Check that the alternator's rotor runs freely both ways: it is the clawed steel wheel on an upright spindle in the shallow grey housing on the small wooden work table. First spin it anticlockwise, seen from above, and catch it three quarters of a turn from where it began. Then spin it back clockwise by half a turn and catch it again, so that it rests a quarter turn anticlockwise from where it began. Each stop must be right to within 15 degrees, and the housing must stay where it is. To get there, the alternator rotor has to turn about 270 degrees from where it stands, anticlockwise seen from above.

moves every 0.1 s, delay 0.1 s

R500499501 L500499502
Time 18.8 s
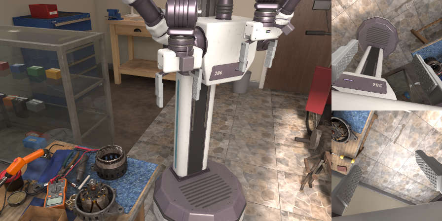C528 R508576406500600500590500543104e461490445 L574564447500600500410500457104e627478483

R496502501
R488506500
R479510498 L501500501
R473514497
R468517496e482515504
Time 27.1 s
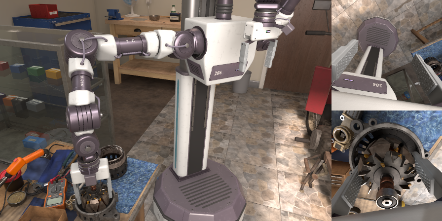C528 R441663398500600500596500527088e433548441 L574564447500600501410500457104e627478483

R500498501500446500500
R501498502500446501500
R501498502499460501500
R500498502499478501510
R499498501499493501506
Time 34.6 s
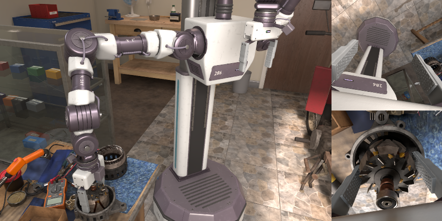C528 R440663397500600500526500597092e433546441 L574564447500600501410500457104e627478483

R500499502500503500500
R500499502500518500500
R500499502500536500500
R500499502500548500500
R500499502500549500500
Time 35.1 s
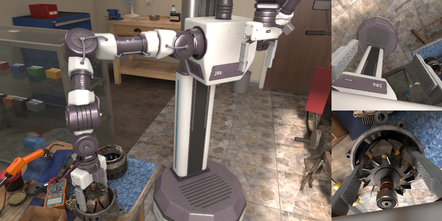C528 R440663397500600500545500589092e433546441 L574564447500600501410500457104e627478483

R500499501500535500500
R499499501500520500500
R499499501
hold
hold
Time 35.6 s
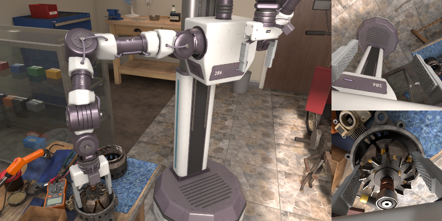C528 R440663398500600499582500557092e433547441 L574564447500600501410500457104e627478483

R499499501500500500490
hold
R500499501500500500493
hold
R499499500500500500492
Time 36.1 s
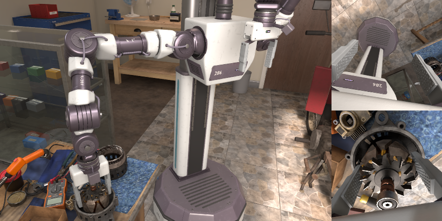C528 R440663398500600500582500557089e433547441 L574564447500600501410500457104e627478483

hold
R499499500500497501500
R500499500500484501500
R500499500500468500500
R500499500500457500500
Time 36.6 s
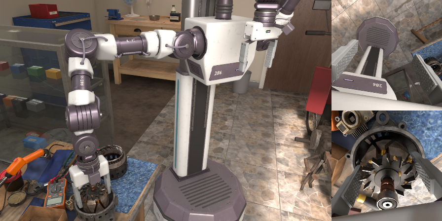C528 R440663398500600500579500561088e433547441 L574564447500600501410500457104e627478483

R501499502500454500500
R501499502500454500500
R501499502500456500500
R500499502500469501500
R500499501499483501510
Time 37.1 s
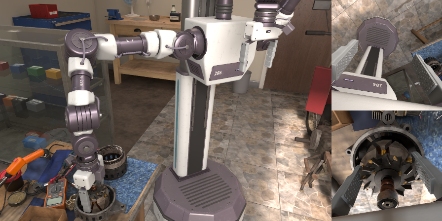C528 R440663397501600500514499599088e433547440 L574564447500600501410500457104e627478483

R500499502499493500506
hold
hold
R500498501500503500500
R501498501500515500500
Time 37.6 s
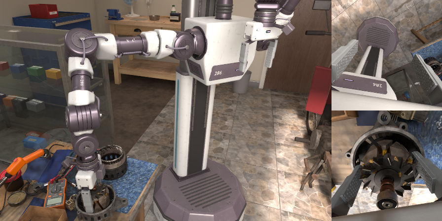C528 R440663397500600500503500600091e434546440 L574564447500600501410500457104e627478483

R501498501500530500500
R502499501499539500500
R502499500499539500500
R502498500500528500500
R502498499500516500490
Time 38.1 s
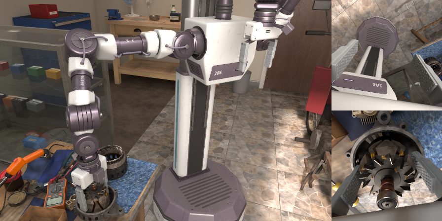C528 R440663398500600500550500586091e433547441 L574564447500600500410500457104e627478483

R501498499499506500490
hold
R500499500499500500495
hold
R500499500500500500494
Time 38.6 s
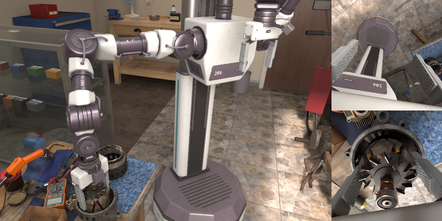C528 R441663398500600500558500582087e433547441 L574564447500600501410500457104e627478483

R500499500500497500500
R500499500499480500500
R500499500499463500500
R500498501499464501500
R500498501500478501500
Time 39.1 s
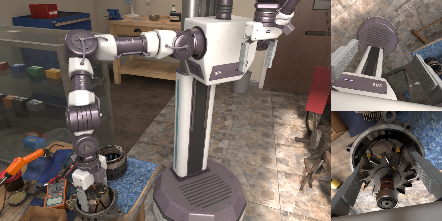C528 R441663397501600500532499595087e433547441 L574564447500600501410500457104e627478483

hold
hold
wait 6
R500498502499499501500
hold
hold
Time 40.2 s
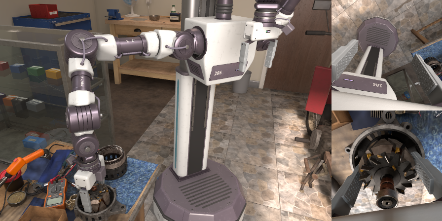C528 R441663397501600500521499598087e434547440 L574564447500600501410500457104e627478483

hold
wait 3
R499498502499513501500
R498498502499527501500
R498498502499536501500
R498498500499535500500
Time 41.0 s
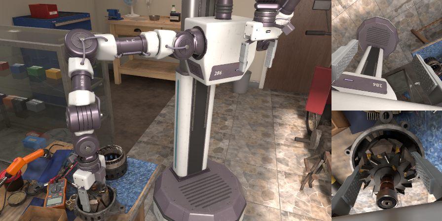C528 R441663398500600501535499594087e433547441 L574564447500600501410500457104e627478483

R499498500499526500500
R499498500499516501510
R500498501499507501507
hold
R500499501500500500500
